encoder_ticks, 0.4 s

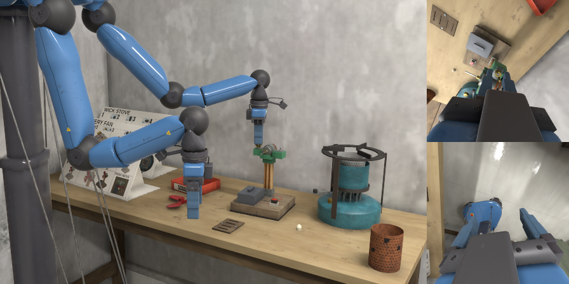R joints 12 5 110 0 -115 -12, 444 -293 210, 0 0 -100, 0 -100 0, 94. L joints 9 36 70 0 -106 164, 633 301 246, 0 0 -100, 13 99 0, 24. Torso joints 845. Base. Camera 541 -1464 666, -4 97 -24, 100 4 0
2185,2105,3303,2048,737,1911,94,2149,2459,2844,2051,845,3911,24,845,0,0,2048

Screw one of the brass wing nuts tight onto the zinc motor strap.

2185,2105,3303,2048,737,1911,94,2149,2455,2848,2052,847,3329,0,845,0,0,2048
